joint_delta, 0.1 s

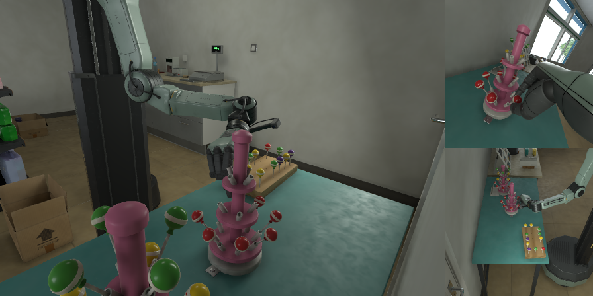R joints -38 7 81 -62 -90 113, 573 113 115, 44 -23 -87, 30 -87 38, 11, tips 20 33 148, 21 72 150, 8 54 75, -14 51 67. Torso joints 794. Base. Camera 993 -219 418, -77 54 -35, 57 82 3

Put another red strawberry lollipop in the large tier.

R504502490500507505489t501510498i501490497m500500501r500500500 B500500500
